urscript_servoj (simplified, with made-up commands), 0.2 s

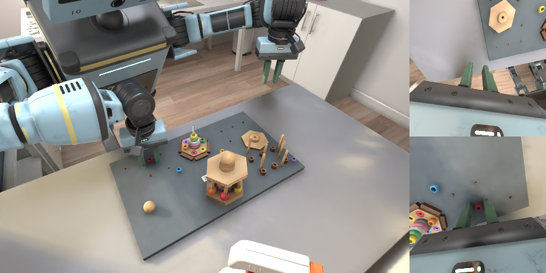R joints 139 28 -100 116 -80 82 -73, 434 -80 28, 0 -1 -100, -35 -94 1, 27. L joints 143 60 -84 104 104 -108 12, 488 334 166, 1 0 -100, -58 -82 0, 21. Torso joints 273. Base. Camera 850 -210 531, -56 44 -71, 62 79 1
right: servoj([2.4310, 0.4841, -1.7504, 2.0255, -1.4013, 1.4262, -1.2793])
right: rq_move(193)
left: servoj([2.4964, 1.0475, -1.4632, 1.8166, 1.8199, -1.8874, 0.2017])
left: rq_move(206)
set_torso([0.273])
set_base([0.000, 0.000, 0.0000])

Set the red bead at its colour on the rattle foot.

right: rq_move(229)
set_base([0.000, 0.000, 0.0001])
